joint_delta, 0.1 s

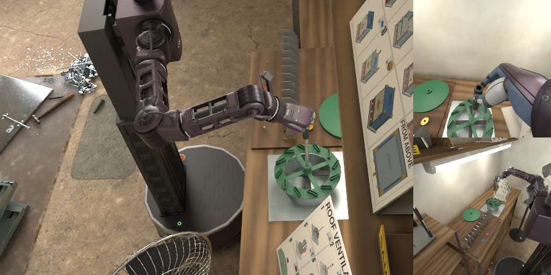R joints 84 91 -69 94 94 -57 39, 480 -443 337, 24 44 -86, 90 -44 2, 6, tips 13 25 104, 13 49 105, 6 38 53, -8 36 47, -18 35 43. Torso joints 759. Base. Camera 379 -1284 1356, -13 62 -77, 98 -2 -18

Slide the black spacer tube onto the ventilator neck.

R499504499503501501499494t500514496i502486495m500500500r500499501l500500500
